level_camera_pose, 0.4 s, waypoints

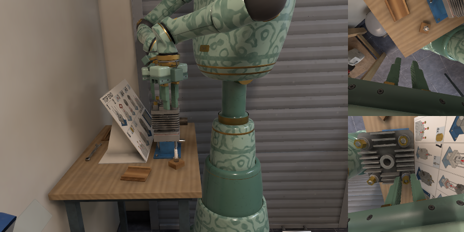R -81 254 1069, 0 100 1, -99 0 -13, 20. L -20 214 782, 0 100 0, 75 0 66, 22. Base. Camera 485, -1 31 95, 100 4 0
R480564517500600501401500487020 L495553445500600500575500566022 B500500500

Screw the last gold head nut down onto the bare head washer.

R480563517499600501410500457020
